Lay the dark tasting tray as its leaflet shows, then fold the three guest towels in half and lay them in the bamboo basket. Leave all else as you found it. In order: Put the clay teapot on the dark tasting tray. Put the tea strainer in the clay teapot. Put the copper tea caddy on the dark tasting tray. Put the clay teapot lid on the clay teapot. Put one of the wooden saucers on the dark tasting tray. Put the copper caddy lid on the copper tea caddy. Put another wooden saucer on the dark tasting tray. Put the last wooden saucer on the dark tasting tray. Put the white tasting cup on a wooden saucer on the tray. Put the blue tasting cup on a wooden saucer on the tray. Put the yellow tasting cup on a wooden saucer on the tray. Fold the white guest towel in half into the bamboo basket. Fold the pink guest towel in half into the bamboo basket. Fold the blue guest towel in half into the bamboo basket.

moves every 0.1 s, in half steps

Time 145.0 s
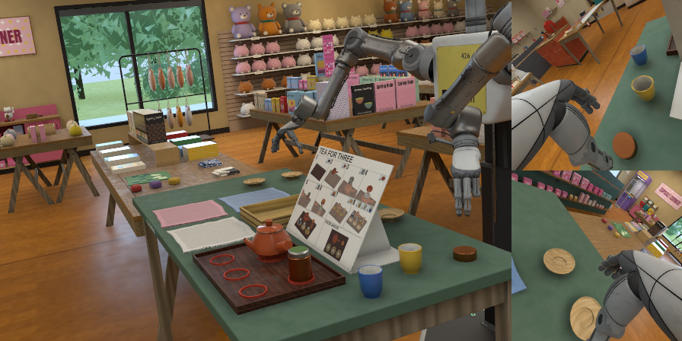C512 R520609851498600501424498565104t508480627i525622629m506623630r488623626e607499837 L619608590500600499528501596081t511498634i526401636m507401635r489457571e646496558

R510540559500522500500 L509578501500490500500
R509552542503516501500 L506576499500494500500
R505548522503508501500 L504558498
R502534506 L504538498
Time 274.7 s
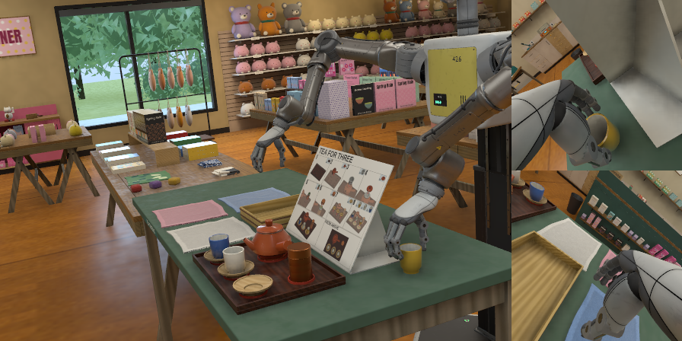C512 R500602750500600500407500462077t511504634i525597636m507597636r489598632e573499812 L580628579500600500594500534065t512490634i525406636m506411635r488410631e644515541

Lt501496500i500503500m500505500r500505500
Lt501496500i500504500m500505500r500505500
Lt501496500i500504500m500505500r500505500
Lt501496500i500504500m500505500r500505500
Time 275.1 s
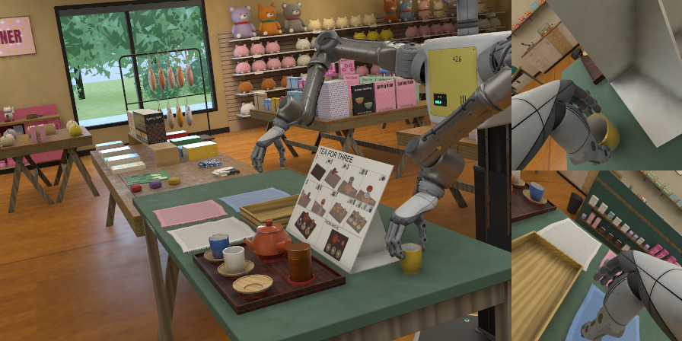C512 R500602750500600500407500462077t511504634i525597636m507597636r489598632e573499812 L580628579500600500594500534056t513486634i525411636m506417635r488416632e644515541

Lt500501500i500505500m501500500r500505500
Li500505500m500499500r500505500
Li500505500r500505500
Li500506500r500505500
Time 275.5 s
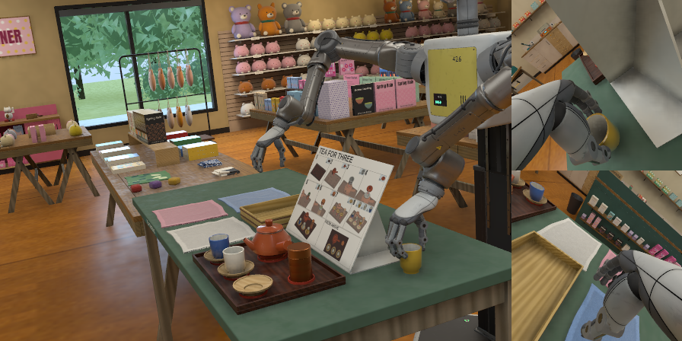C512 R500602750500600500407500462077t511504634i525597636m507597636r489598632e573499812 L580628579500600500594500534054t512487634i525417636m506416636r489422632e644515541

Li500506500r500505500
Li500507500r500505500
Li500507500r500501500
Lt501494500i500502499m500501500r500499500
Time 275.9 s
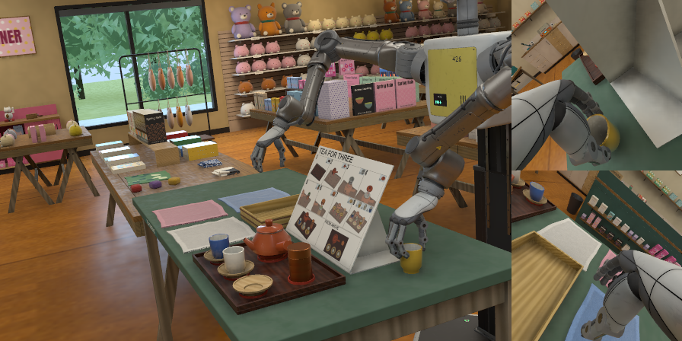C512 R500602750500600500407500462077t511504634i525597636m507597636r489598632e573499812 L580628579500600500594500534052t512488634i525423636m506416636r488426632e644515541

Lt501487499i499504498m500503499
Lt502481498i499507498m500505499
Lt501483498i499509498r500501499
Lt501483498i499512498m500506499r500504499
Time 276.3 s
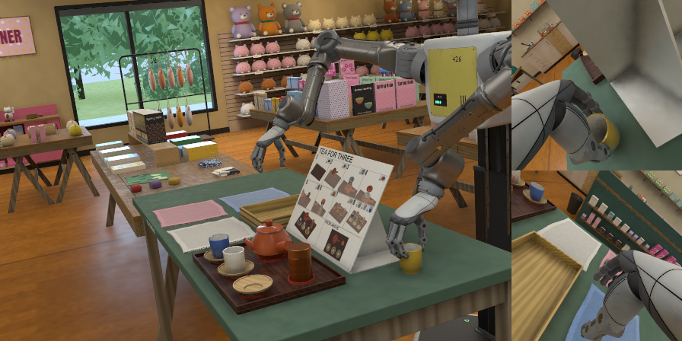C512 R500602750500600500407500462077t511504634i525597636m507597636r489598632e573499812 L580628579500600500594500534049t513484634i525422635m506417635r488424632e644515541

Lt501483498
Lt501483498
Lt501483498m500505499
Lt501482498i498510498
L504496498t501482498
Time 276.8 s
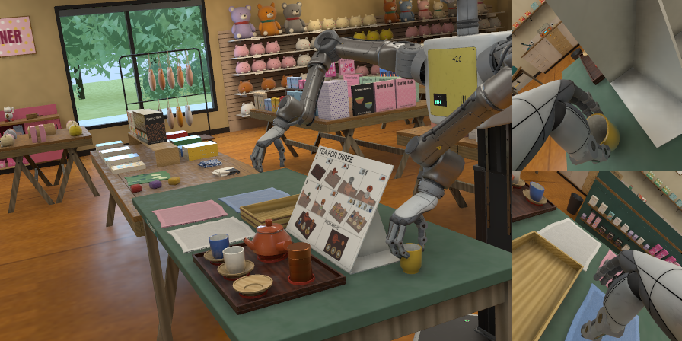C512 R500602750500600500407500462077t511504634i525597636m507597636r489598632e573499812 L580628579500600500594500534048t513485634i525423636m506418635r488426631e644515541

L504484498t501482498
L502470499t501482498
L504458494t501482498
L506450484t501482498
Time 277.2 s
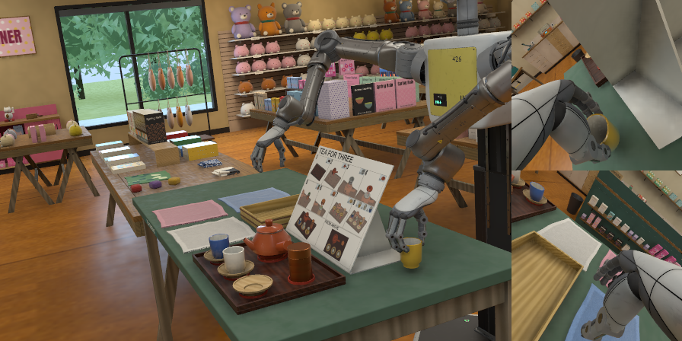C512 R500602750500600500407500462077t511504634i525597636m507597636r489598632e573499812 L580623578500600500594500534048t513485634i525423636m506418635r488426631e647511541

L509452475t501482497
L509458466t501482497m500504499
L508458462t500482497
L505460461t500482498
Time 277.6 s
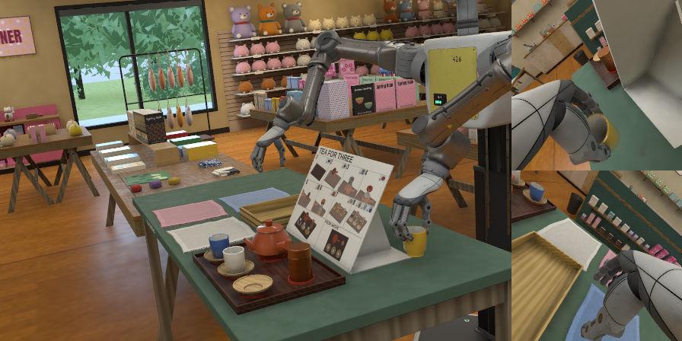C512 R500602750500600500407500462077t511504634i525597636m507597636r489598632e573499812 L581614573500600500594500534048t513485634i525423636m506418635r488426631e655503540

L498460464t500482498
L490460465t500482498e509464505
L481462465t500482498
L476466469t500482497
